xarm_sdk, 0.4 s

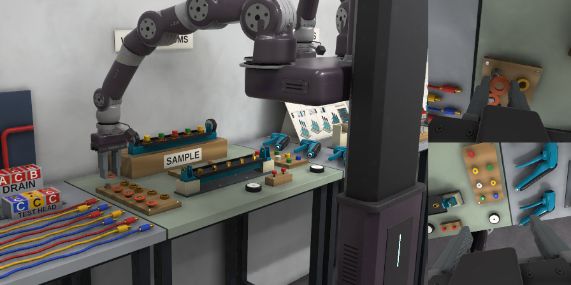R 377 -355 1076, 0 0 -100, 0 -100 0, 94. L 549 325 860, 1 1 -100, 0 -100 -1, 32. Base. Camera -739 1107 1298, 71 -66 -23, -68 -73 0
right.set_servo_cartesian([377.2, -355.5, 1076.1, 180.0, 0.2, 0.0])
right.set_gripper_position(850)
left.set_servo_cartesian([549.4, 325.2, 859.8, -179.7, -0.8, 0.0])
left.set_gripper_position(287)
base.move(0.0, 0.0, 0.0)

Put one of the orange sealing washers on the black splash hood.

right.set_servo_cartesian([376.6, -356.3, 1076.1, 180.0, 0.1, 0.0])
left.set_servo_cartesian([494.0, 254.3, 897.1, -179.8, -0.5, 0.0])
left.set_gripper_position(0)
base.move(0.1, 0.0, 0.0)
